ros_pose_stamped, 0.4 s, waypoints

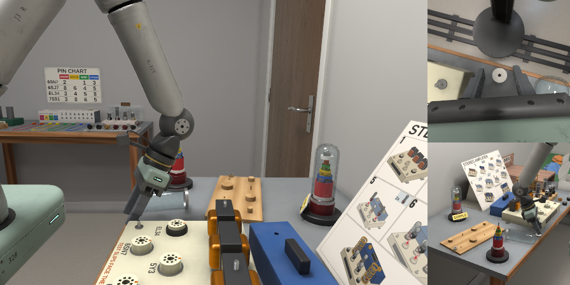R 307 114 838, -44 -16 -88, -34 94 0, 47. Camera 458 -465 1125, 5 98 -21, 100 -4 2
pose: {position: {x: 0.3067, y: 0.1142, z: 0.8378}, orientation: {x: 0.169, y: -0.955, z: 0.041, w: 0.240}}
gripper: {position: 0.0473}

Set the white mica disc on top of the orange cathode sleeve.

pose: {position: {x: 0.3069, y: 0.1147, z: 0.8159}, orientation: {x: 0.169, y: -0.956, z: 0.042, w: 0.238}}
